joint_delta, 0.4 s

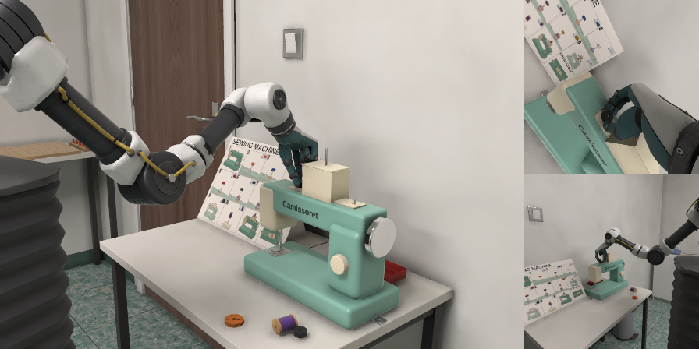R joints 37 14 81 3 -79 -10, 609 -371 257, 0 -24 -97, 100 2 0, 18, tips 13 29 124, 24 63 125, 5 62 125, -10 43 56, -22 42 51. Torso joints 400. Base. Camera -429 -879 559, 84 49 -24, 51 -86 1

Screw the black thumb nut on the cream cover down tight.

R509477481423496579485t509537482i496482493m500482491r500500500l501499501 B500500500
